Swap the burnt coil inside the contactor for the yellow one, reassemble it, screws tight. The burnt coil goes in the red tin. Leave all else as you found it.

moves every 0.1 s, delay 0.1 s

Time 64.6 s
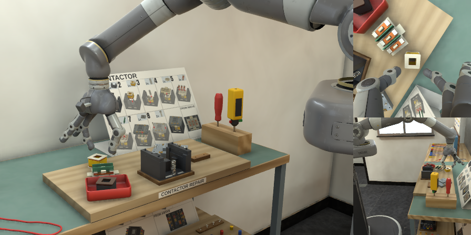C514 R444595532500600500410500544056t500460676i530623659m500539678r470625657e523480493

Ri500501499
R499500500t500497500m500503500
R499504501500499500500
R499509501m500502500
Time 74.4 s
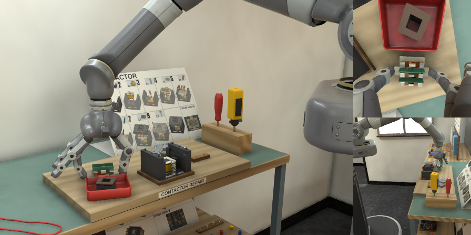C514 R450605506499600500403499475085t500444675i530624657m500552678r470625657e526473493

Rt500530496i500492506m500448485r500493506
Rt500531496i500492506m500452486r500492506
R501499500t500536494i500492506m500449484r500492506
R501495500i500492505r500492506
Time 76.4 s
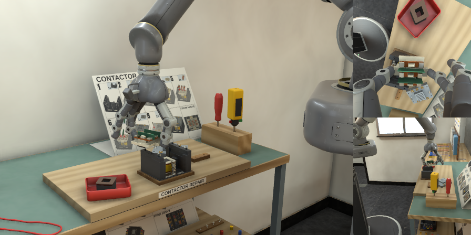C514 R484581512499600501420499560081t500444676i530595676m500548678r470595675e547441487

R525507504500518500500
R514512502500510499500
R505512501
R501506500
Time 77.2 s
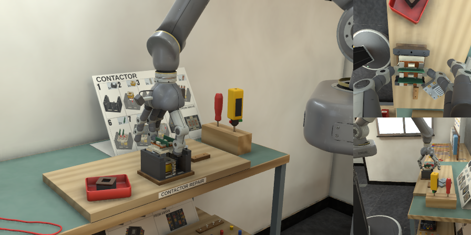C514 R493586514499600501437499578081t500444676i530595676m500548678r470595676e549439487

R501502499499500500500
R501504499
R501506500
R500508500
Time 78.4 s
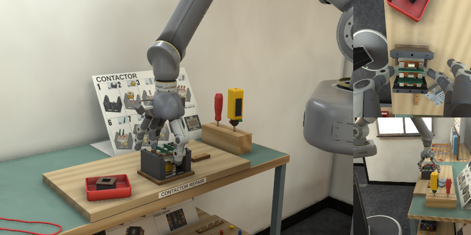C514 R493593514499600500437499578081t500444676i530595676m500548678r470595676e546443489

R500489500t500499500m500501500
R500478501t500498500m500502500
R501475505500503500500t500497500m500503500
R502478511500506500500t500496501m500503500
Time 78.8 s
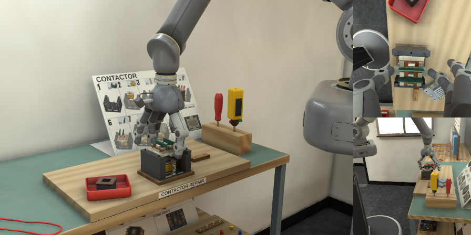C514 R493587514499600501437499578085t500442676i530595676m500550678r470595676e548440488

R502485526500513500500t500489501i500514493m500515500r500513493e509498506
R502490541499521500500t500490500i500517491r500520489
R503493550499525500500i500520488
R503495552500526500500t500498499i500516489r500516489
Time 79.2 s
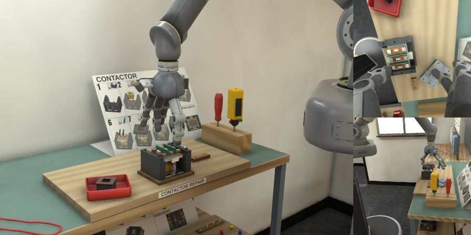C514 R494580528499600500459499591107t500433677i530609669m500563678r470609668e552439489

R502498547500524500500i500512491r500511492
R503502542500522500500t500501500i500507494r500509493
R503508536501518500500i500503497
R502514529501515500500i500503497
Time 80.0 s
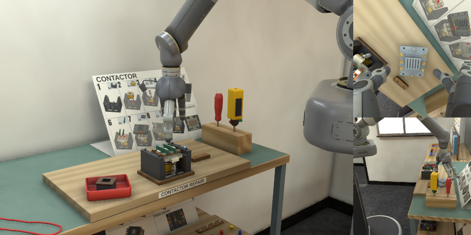C514 R497590557500600500509500600110t500432676i530622659m500565678r470621660e548456501

R500513501i500502498r500504496
R500504499
Rr500503497
hold
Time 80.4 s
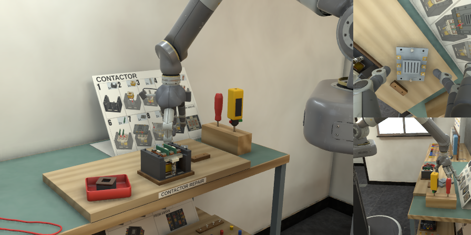C514 R497595558500600501510499599110t500432676i530625657m500565678r470621660e546460503

R500501500
R500506501r500503497
R499512501499500501500
R499516501r500503497e502512508
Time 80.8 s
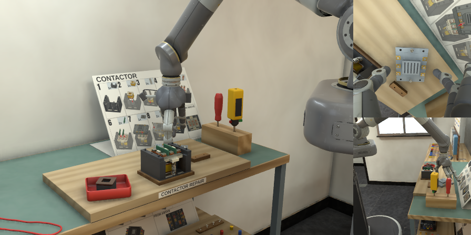C514 R497597558500600501510499599110t500432676i530625657m500565678r470619662e546461503

R500517501r500503497e500512506
R501513500r500503497e499509504
R500509499r500503497
Rr500503497
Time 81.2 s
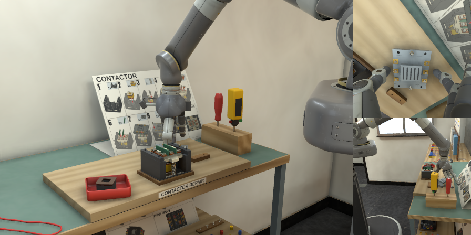C514 R496604558499600500510500599110t500432676i530625657m500565678r470617663e546466506

hold
Rr500505496
Rr500506495
R500500500t500504500m500496500r500509492
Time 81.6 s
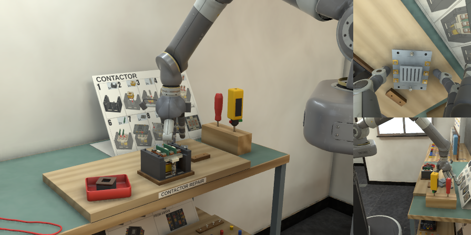C514 R496604558499600500510500599110t500432676i530625657m500565678r470617664e546466506

Rt500512500m500488500
Rm500488500
Rt500509500m500490500
Rt500494500
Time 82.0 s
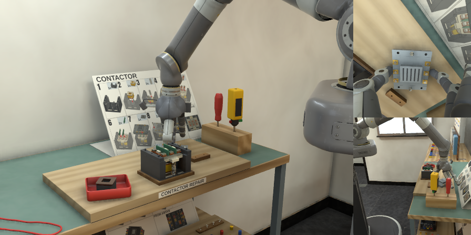C514 R496604558499600500510500599091t500441676i530625657m500555678r470621661e546466506

Rt500498500i500499501m500494500r500503497
Rt500506500i500494505m500484499r500500499
Rt500516499i500493506m500474496r500496503
Rt500516500i500493506m500475496r500494505
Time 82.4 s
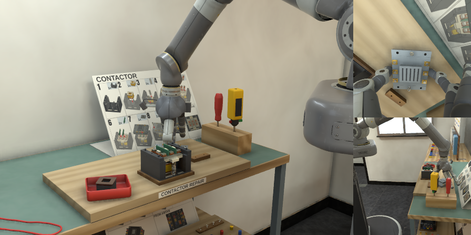C514 R496604558499600500510500599087t500439676i530622659m500550678r470618663e546466506

Rt500521499i500492506m500471495r500495504
R500499500i500492506m500470495r500496503
R500495500i500492506
R500489500i500492505m500471495r500497502
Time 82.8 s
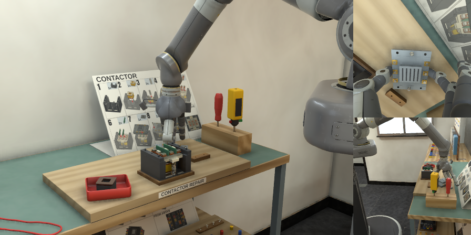C514 R496604558499600500510500599086t500440676i530613667m500549678r470611668e546466506

R500482500i500492505
R500477499
R500471498500499500500i500494503r500499501
R500468495500497500500
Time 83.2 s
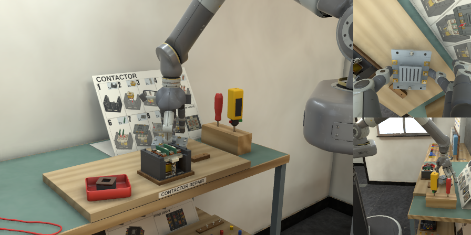C514 R496596558499600500510500600086t500440676i530604672m500549678r470609670e547461504

R500469490500495499500i500495502m500472495
R499473484499493499500t500520499i500495502
R498478478499490500500
R499483474500487500500i500496502
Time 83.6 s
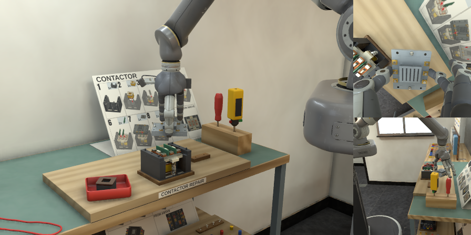C514 R496583552499600500501500600086t500440676i530598675m500549678r470606671e549451499

R499488468500483500500
R497492462499480499500
R497494455500477499500e506483487
R497496448500475500500e506483486
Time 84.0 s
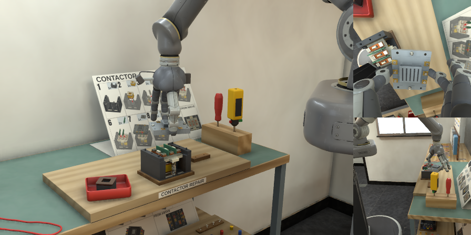C514 R495578537499600500473500596086t500440676i530595676m500549678r470606672e552443493

R498499450499476500500
R497503456499478500500m500470495
R497510470499485500500
R500513484499492499500
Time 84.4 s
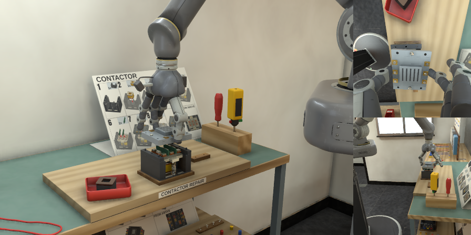C514 R493579516499600500441499581086t500440676i530594677m500549678r470606672e553436486

R500509494
hold
R500499500500500500500
hold
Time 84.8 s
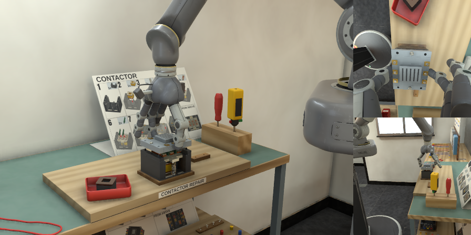C514 R493582514500600500437500578086t500440676i530594677m500549678r470606672e551437487

hold
R501501501500500501500
R501503501501499501500
R501504500
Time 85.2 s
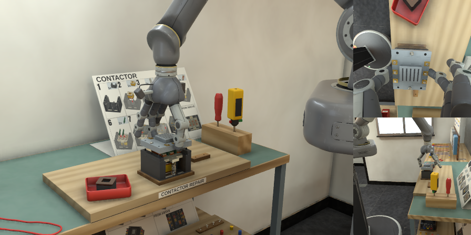C514 R493583514499600500437499578086t500440676i530594677m500549678r470606672e551437487

R500505500
R500506501
R500505501
hold
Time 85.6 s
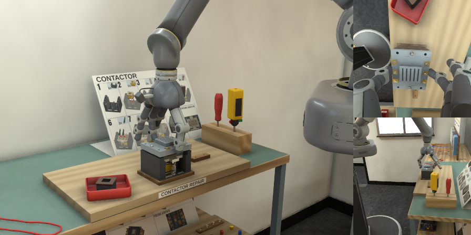C514 R493585514499600500436499577086t500440676i530594677m500549678r470606672e550439487

hold
hold
R501500500t500516500m500476498r500501499
Rt500505503i500499500m500495502r500497501
Rt500485504i500497501m500509504r500496502
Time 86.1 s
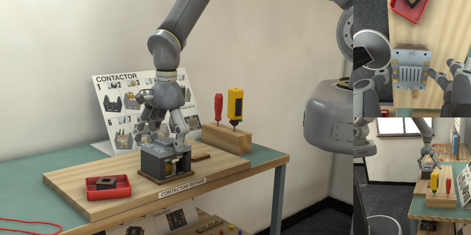C514 R493586514499600501437499577086t500440676i530594677m500550679r470605672e550439487

Rt500472501m500530502r500494503
Rt500470498i500497501m500534499r500491502
Rt500482497i500498501m500526497r500493502
Rt500492498m500514497r500497500
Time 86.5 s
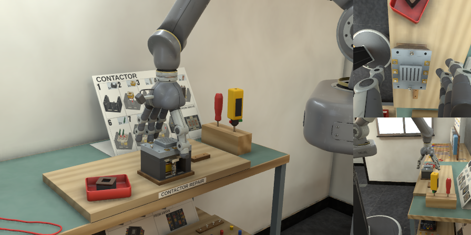C514 R494586514499600501437499577142t500414678i530591678m500579681r470591679e550439487

Rt500495498m500508498r500501499
hold
R500495501500501500500t500506499i500491500m500493499r500492499
R502486502500502500500t500511499i500488500m500489499r500488499
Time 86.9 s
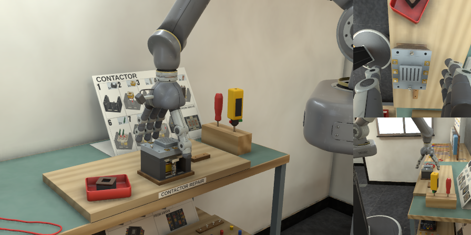C514 R494586514499600500437499577152t500408676i530590678m500589679r470590679e550439487

R505477506500504500500t500511499i500489499m500490499r500490499
R510472512500507501500t500509499i500489499m500490499r500490499
R514472519500511500500t500507500i500489500m500488500r500489500
R519475524499514500500t500507500i500488500m500488500r500488500
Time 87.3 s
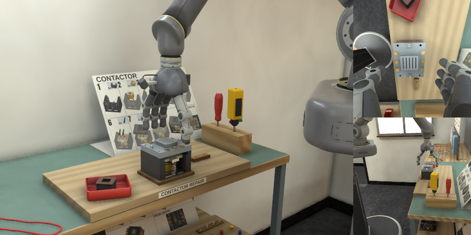C514 R497575518498600501444498583129t500421676i530574678m500574678r470575678e555434485

R522476529499517500500t500507500i500494500m500495500r500495500
R525476533500520500500t500507499i500495500m500495500r500495500
R527477535500521499500t500508499
R527477535499522499500t500499500i500497500e516496502
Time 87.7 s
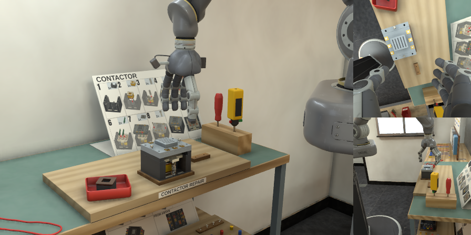C514 R507564531498600501469499595112t500429676i530565678m500565678r470566678e563429483

R527478536499522500500t500505501i500494500m500495500r500494500
R529480537500522500500t500501500i500499500m500499500r500499500
R529484537500522499500t500508500i500497500m500497500r500496500
R529488538500523499500t500502499i500502500m500502500r500502500
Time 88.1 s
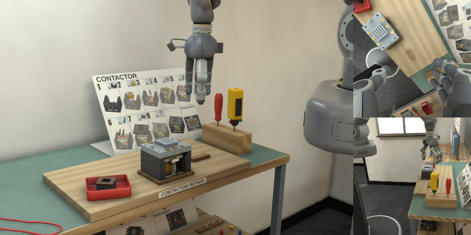C514 R520555547499600501503499600106t500433676i530561678m500562678r470562678e569427484

R530492540500524500500i500502500
R531495541500524500500t500499500
R532497540500524500500
R531499540500524500500e506513518
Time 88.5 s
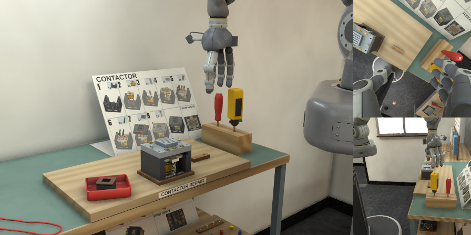C514 R534551565499600500540500592105t500434676i530563678m500563678r470563678e571430488

R531500540500524499500e506515520
R531501540501523499500
R527501535501521500500
R520500526501516500500
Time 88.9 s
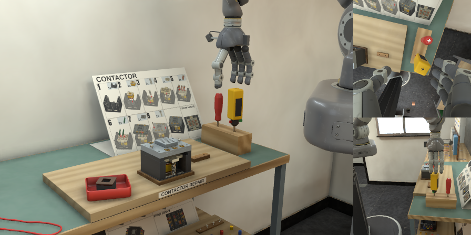C514 R548551583500600500570500571106t500434676i530563678m500563678r470563678e574437497

R512500516501510500500
R505500506
hold
hold
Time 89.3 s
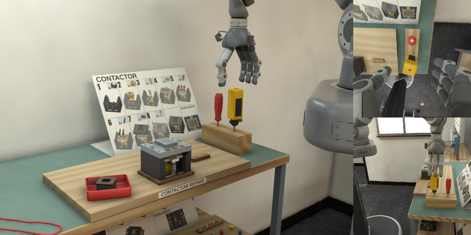C514 R553552589500600500579500561105t500434676i530563678m500563678r470563678e574441501

hold
R501508498500506500500t500506500i500495500m500496500r500496500
R501517496500512500500t500513500i500488500m500488500r500488500
R501527495500514500500i500488500m500488500r500488500
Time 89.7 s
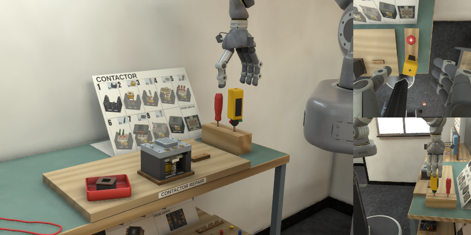C514 R553554588500600500583500556101t500437676i530561678m500561678r470562678e574441501

R501534495500513500500i500488500m500488500r500488500
R501539497500508500500t500505500i500495500m500495500r500495500
R500541499t500504500i500495500m500495500r500495500
R500540500i500497500m500496500r500496500e499519513
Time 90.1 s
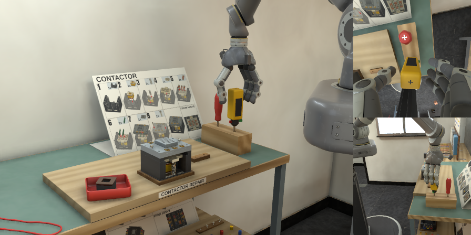C514 R553570586500600500590500543079t500447676i530549678m500549678r470549678e572446505

R500536500t500504500m500497500e500518512
R500527500r500499500e499514509
R500519499t500511499i500494500m500495500r500495500e499509506
R500510499t500503500i500498500m500498500r500498500e500505504
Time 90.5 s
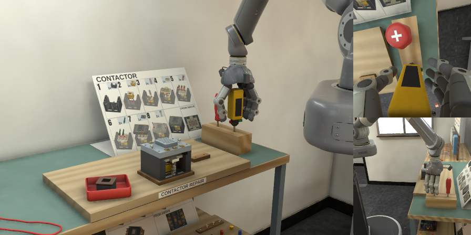C514 R553584586500600500590500543072t500450676i530546678m500546678r470546678e571454510

Rt500501500i500501500m500501500r500499500
R498499499499500502500t500497500i500502500m500502500r500502500
R495498498498500504500
R492498497498500505500
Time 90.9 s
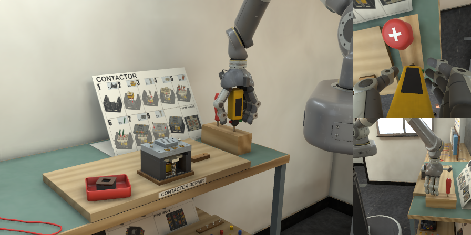C514 R553586586498600499590502543069t500453676i530545678m500545678r470545678e571455511

R491498496497500507500
R491497495497500507500
R493498496497500506500m500496500
R496499498
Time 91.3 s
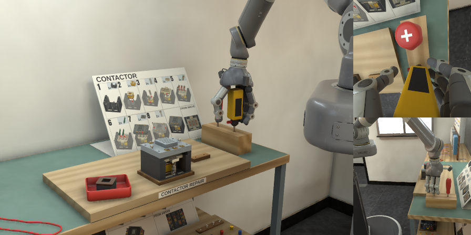C514 R549585584489599495590512543073t500452676i530545678m500548678r470545678e576455512

Rm500495500
R498500499m500493500
hold
Rm500491499
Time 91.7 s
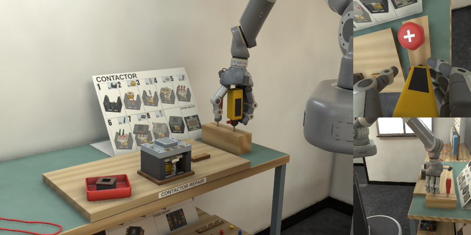C514 R548584584487599494589514542075t500452676i530545678m500550678r470545678e577455512

hold
Rt500504500i500496500m500497500r500496500
R502497501501500497500t500512500i500488500m500501500r500488500
R506494502503500494500i500488500r500488500
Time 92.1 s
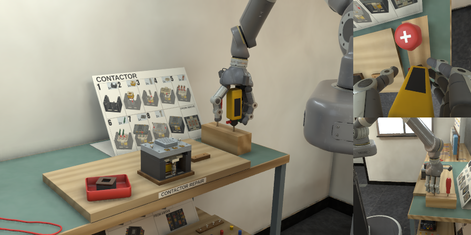C514 R549584584488599494590513542072t500454676i530543678m500549678r470544678e577455512

R508493503504499493500t500512500i500488500r500488500
R508494503504499493500t500512500i500489500r500489500
R506497503503500494500t500504499i500498499m500496500r500498499
R503499502t500513496i500494498m500488499r500494498
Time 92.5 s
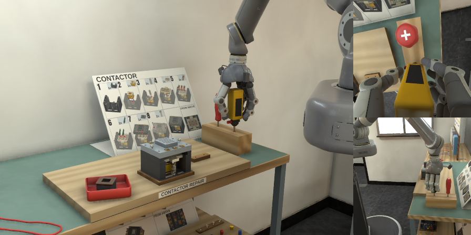C514 R552582586498600500590502544058t500468676i530529678m500549678r470529678e572453510

Rt500503500i500497500m500497500r500497500
Rt500499501m500492500
Rt500495502m500489501
R500500500
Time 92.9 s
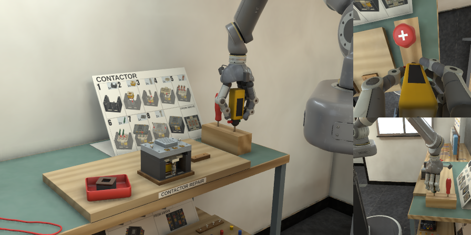C514 R553582586499600500590501543047t500471675i530526678m500541678r470527678e571453509

Rm500488500
Rt500509498i500496499m500498499r500496499
Rt500520493i500490497m500494497r500490497
Rt500529489i500486496m500489496r500486496
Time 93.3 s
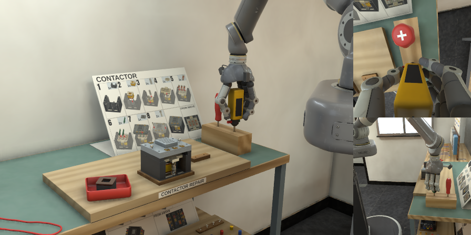C514 R553582586499600500590500543039t500471676i530524677m500533678r470524678e571453509

Rt500522492i500490497r500489497
Rt500517494i500495499m500482496r500494499
Rt500511497i500500501m500488498r500499501
Rt500507498i500503501m500490498r500502501
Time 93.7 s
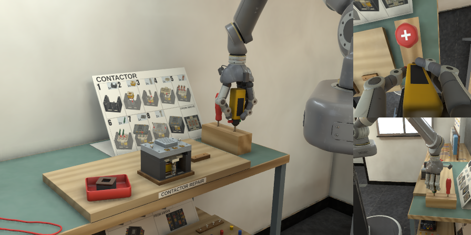C514 R552582586499600500590500543037t500477674i530516676m500537678r470517676e571453509

Rt500508498i500502501m500483497
Rt500518493i500497499m500478495r500496499
R501499500t500525489i500492497m500474493r500492497
R501495500t500526488
R500490500t500527488i500492498m500473492r500492497
R500483500i500495499m500471492r500494498
R500477500i500497500m500470491
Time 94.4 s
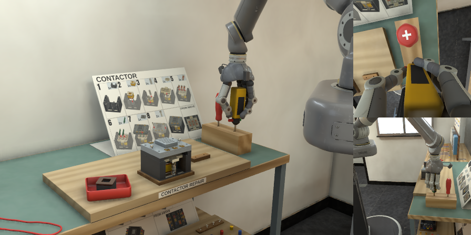C514 R553580586499600500590501543035t500478674i530512674m500536678r470513675e571452509

R500470500t500526488r500496499
R500466499
R499466497500498499500
R496470494500496499500
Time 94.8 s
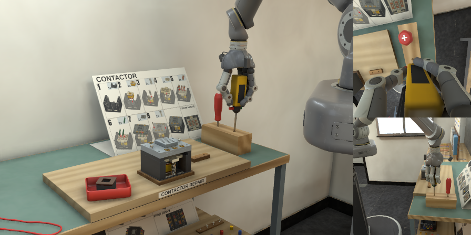C514 R553568586499600500590501543035t500478674i530511675m500537678r470512675e572445504

R491477488500491500500
R488483483500487500500
R486488479500484500500
R483491477500482500500e503487487
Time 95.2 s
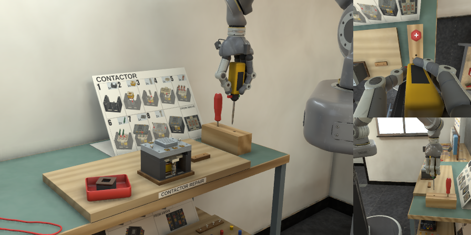C514 R549558581500600501584500555035t500478674i530511675m500537678r470512675e572438498

R482494476500482499500i500498499m500469490r500498499e502488488
R484495476500482499500
R483496476500481500500
R483497476500481500500
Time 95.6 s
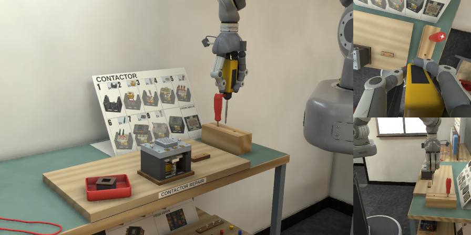C514 R542555571500600501565499576035t500478674i530511675m500537678r470512675e573433492

R483496476500482500500
R484496476500482500500
R484496476500482500500
R484497475500482500500
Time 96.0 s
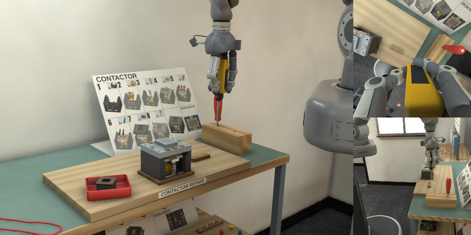C514 R534554560499600502540499591035t500478674i530511675m500537678r470512675e572428487

R483496476500482500500
R483496476500482500500
R483496476500482500500
R484497476500482500500
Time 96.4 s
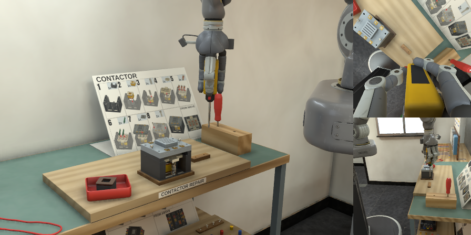C514 R526553550499600502513498599035t500478674i530511675m500537678r470512675e572425482

R484496476500482500500i500499500r500499500
R483496476500482500500
R483496476500482500500
R484496476500482500500
